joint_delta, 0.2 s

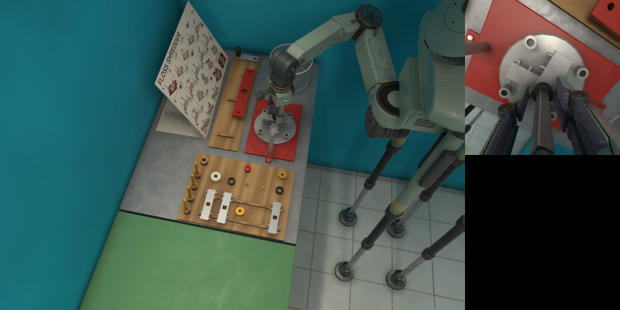R joints 78 102 -76 130 -72 93 24, 569 -64 890, 0 0 -100, 50 -86 0, 36. Torso joints 609. Base. Camera 534 832 2009, 11 -52 -84, -98 -21 0

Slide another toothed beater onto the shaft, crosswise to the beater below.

R500502504498504502499500 B500500500
